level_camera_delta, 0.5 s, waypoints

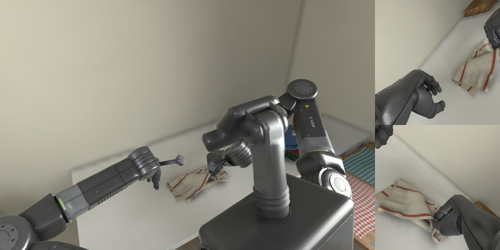R 75 613 637, -7 99 11, -49 -13 86, 0, tips 13 42 124, 22 51 126, 3 49 125, -12 47 122, -27 49 109. L -138 562 549, -1 100 5, 16 5 -99, 20, tips 15 -29 124, 21 -64 125, 4 -65 125, -12 -64 122, -28 -67 109. Base. Camera 675, -2 51 86, 100 5 0

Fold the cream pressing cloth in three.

R503515494494496495500t507536480i497477489m502491496r500500500l500500500 L500500500500500500501t500500500i500500500m500500500r500500500l499500500 B500500500
